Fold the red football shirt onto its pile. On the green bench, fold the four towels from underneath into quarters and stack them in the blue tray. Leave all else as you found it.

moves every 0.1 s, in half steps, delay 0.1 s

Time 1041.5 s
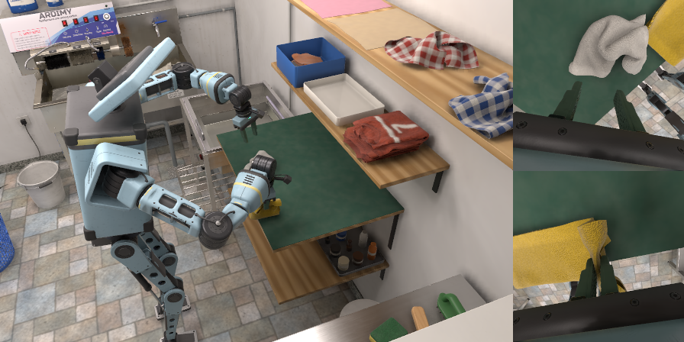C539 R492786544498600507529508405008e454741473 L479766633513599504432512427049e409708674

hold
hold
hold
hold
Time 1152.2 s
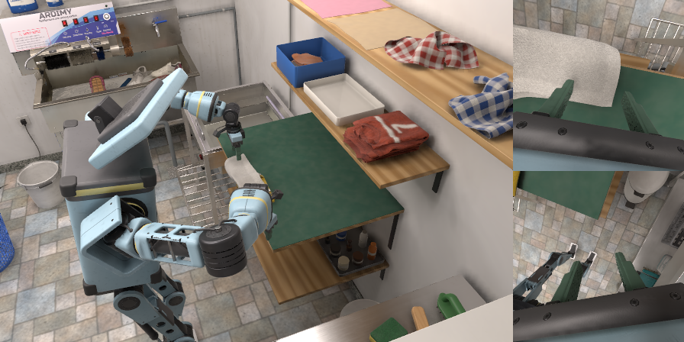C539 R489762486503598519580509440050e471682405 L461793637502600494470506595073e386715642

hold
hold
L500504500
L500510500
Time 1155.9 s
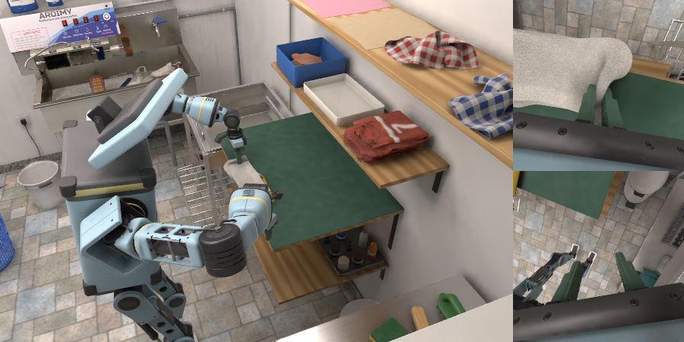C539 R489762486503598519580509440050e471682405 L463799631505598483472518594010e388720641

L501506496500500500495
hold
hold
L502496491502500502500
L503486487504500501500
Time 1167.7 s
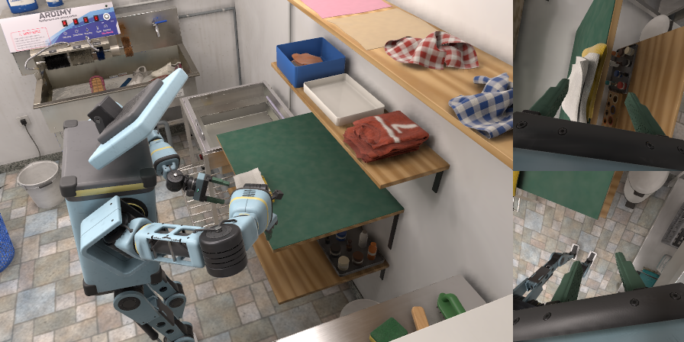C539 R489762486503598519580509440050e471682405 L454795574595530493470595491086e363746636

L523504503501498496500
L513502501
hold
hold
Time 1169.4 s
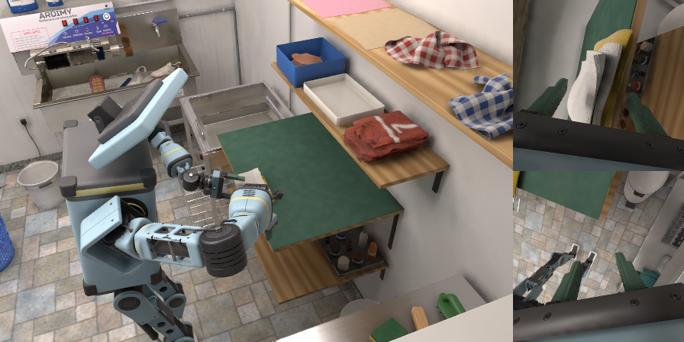C539 R489762486503598519580509440050e471682405 L470794580597523497477597493090e370749634

L506498501502492502496
L513496503503486505492
L513490503501486506500
L509488504501490506494
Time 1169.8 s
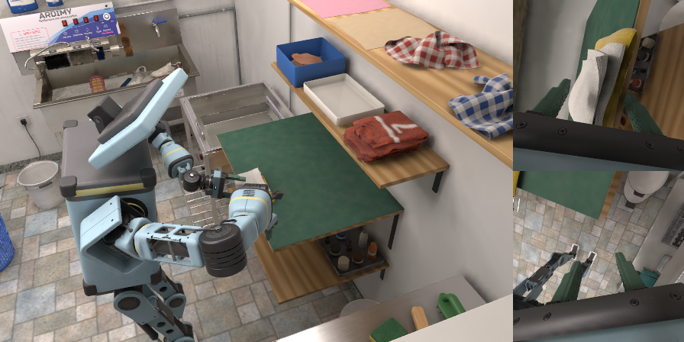C539 R489762486503598519580509440050e471682405 L471793580597525502475597493082e372750633

L507488503501494504500
L504488501499498504496
L502488500499500504500
L502490502499500504500
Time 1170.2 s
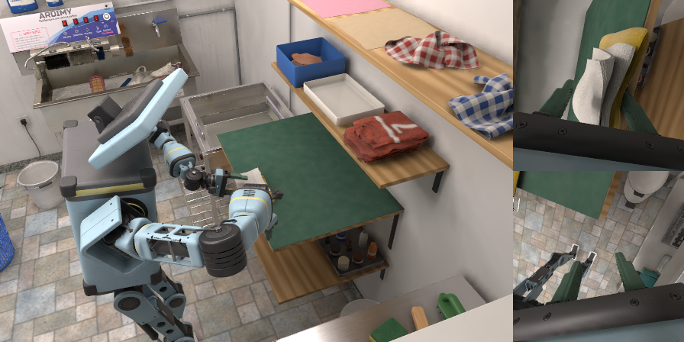C539 R489762486503598519580509440050e471682405 L473791581596528507472596491072e374750633

L502494502
L504494501500500500496
L509496502
L515500505
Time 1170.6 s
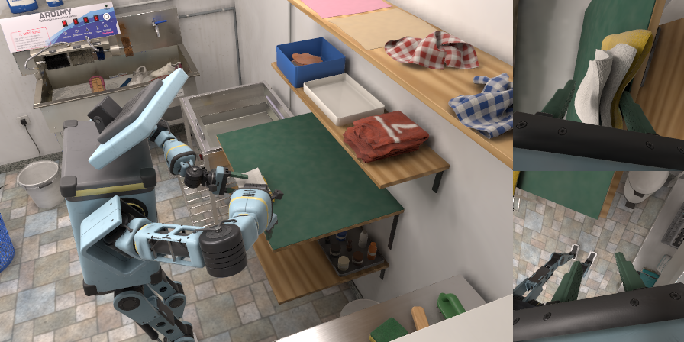C539 R489762486503598519580509440050e471682405 L473789581595530507470595491068e375749634

L518502506e515494501
L518500506
L513500503
hold
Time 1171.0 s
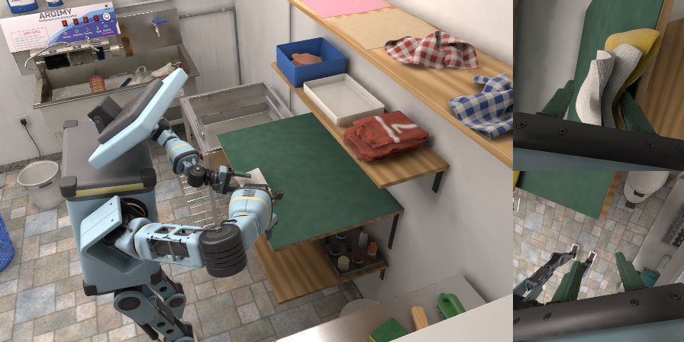C539 R489762486503598519580509440050e471682405 L477789582595530507471595491068e377748634

L500500500
hold
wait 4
L498506500500500500489
L496510499500500500478
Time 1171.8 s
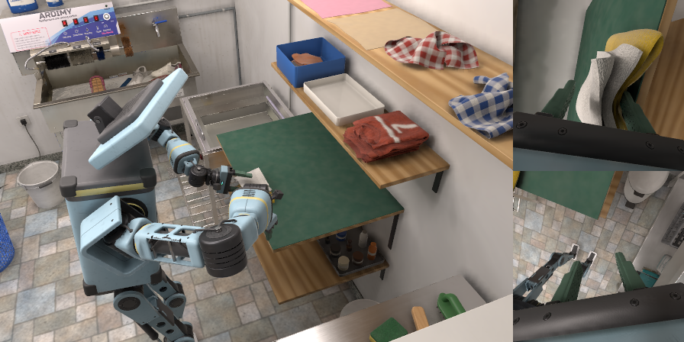C539 R489762486503598519580509440050e471682405 L477789582595530507471595491068e378748634

L493512497
L491512498500500500467
L491512498
L493512497
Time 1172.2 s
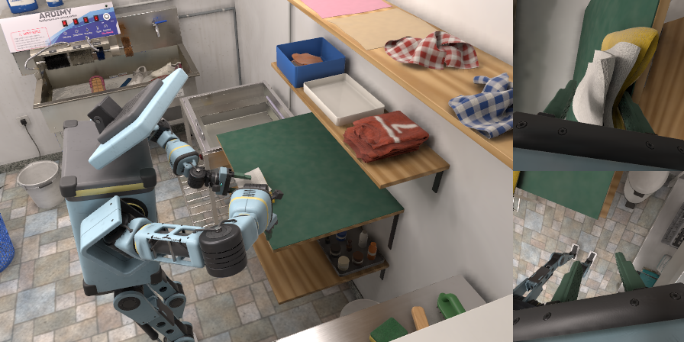C539 R489762486503598519580509440050e471682405 L476791582595530507471595491058e377749633

L495508497
hold
hold
hold
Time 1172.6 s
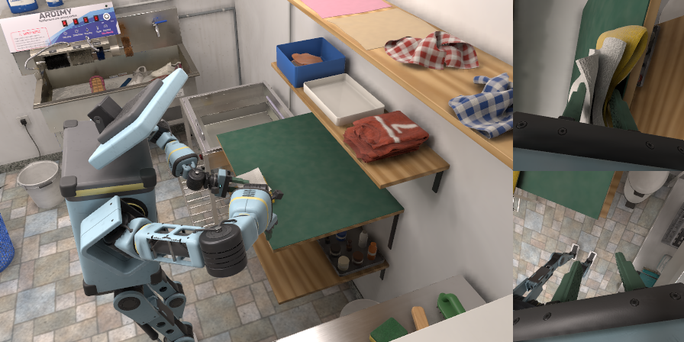C539 R489762486503598519580509440050e471682405 L475793581595530507470595491035e376750633

L500500500500500500497
L500500500500500500497
L500500500500500500497
hold
L500498500500500500497
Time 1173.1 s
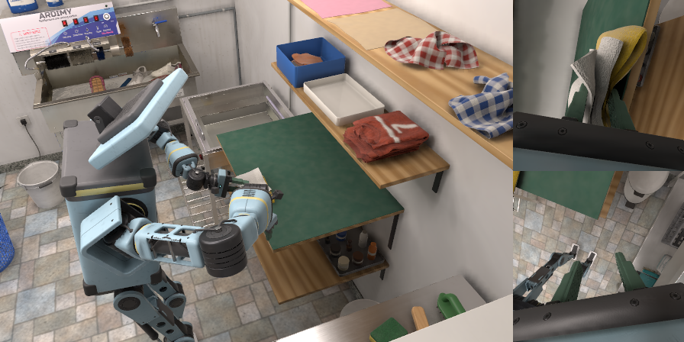C539 R489762486503598519580509440050e471682405 L475793581595530507470595491030e376750633

hold
L500500500500500500497
hold
L500500500500500500497
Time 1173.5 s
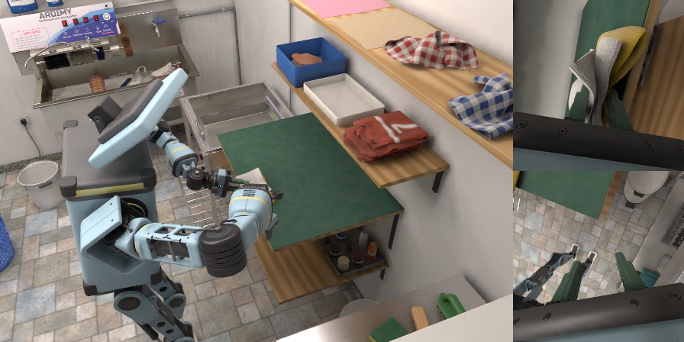C539 R489762486503598519580509440050e471682405 L475793581595530507470595491027e376750633

hold
L500500500500500500497
hold
L500500500500500500497
L500500500500500500497
L500498500500500500497
L500498500500500500497
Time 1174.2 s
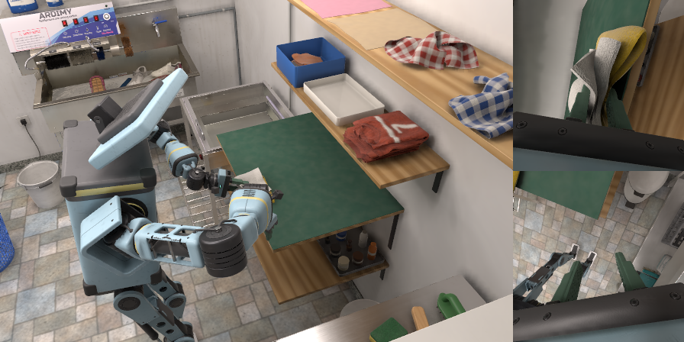C539 R489762486503598519580509440050e471682405 L475793581595531507470595491024e376750633

L500500500500500498497
L500500500500500498497
L500500500500500500497
L500500500500500500497
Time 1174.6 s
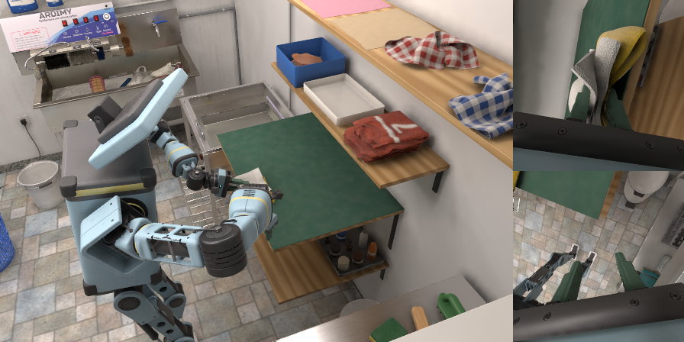C539 R489762486503598519580509440050e471682405 L475793581595530507470595491024e376750633

L500500500500500500497
L500500500500500500497
L500500500500500500497
L500500500500500500497
L500500500500500500497
L500500500500500500497
L500500500500500500497
L500500500500500500497
L500498500500500498497
L500498500500500498497
L500500500500500500497
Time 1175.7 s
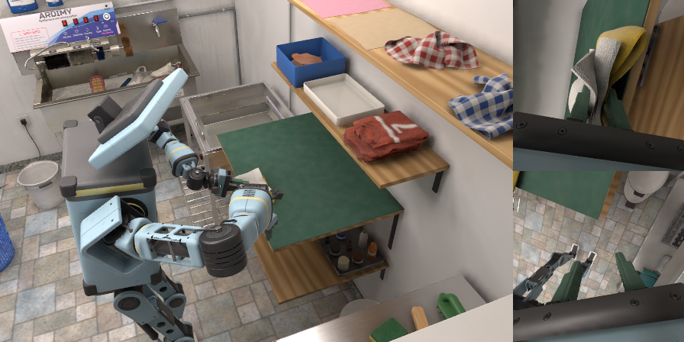C539 R489762486503598519580509440050e471682405 L475793581595530507470595491024e376750633

L500500500500500500497
L500500500500500500497
L500500500500500500497
L500500500500500500497
L500500500500500500497
L500500500500500500497
L500500500500500500497
L500500500500500500497
L500500500500500500497
L500500500500500498497
L500500500500500498497
hold
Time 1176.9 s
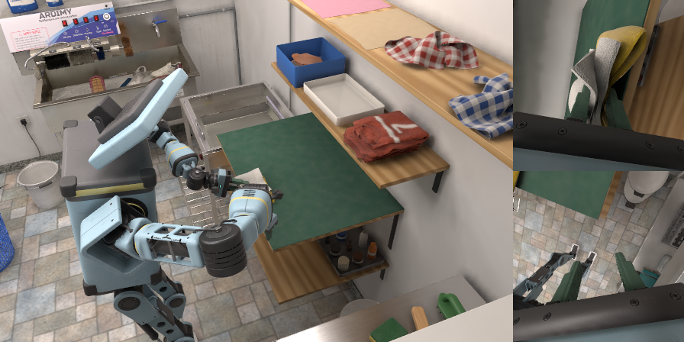C539 R489762486503598519580509440050e471682405 L475793581595530507470595491024e376750633

hold
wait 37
L500494498500502500500
L498486498
L498478498498504500500
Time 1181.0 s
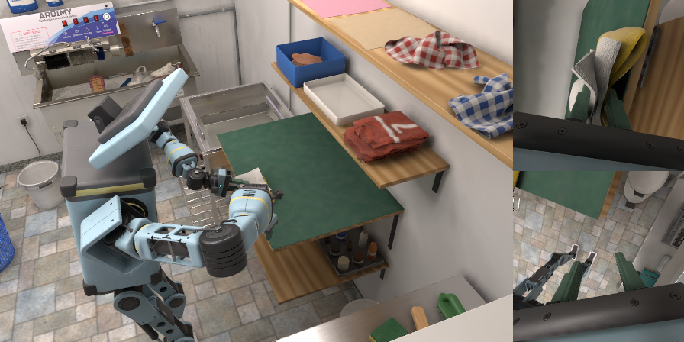C539 R489762486503598519580509440050e471682405 L475792581595530506470595491024e376750633

L498476500498506498500
L500472502499506496500
L502472502501504496500
L507472503501504494500
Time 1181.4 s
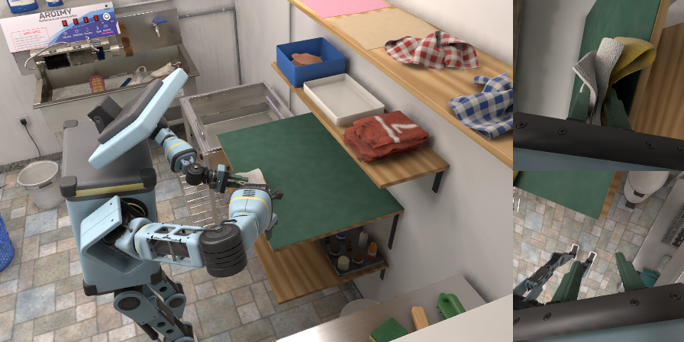C539 R489762486503598519580509440050e471682405 L474787581596529503471595492024e375747635

L509470502501504494500
L509470502501504494497
L507472505501504494497
L507478505501502494497
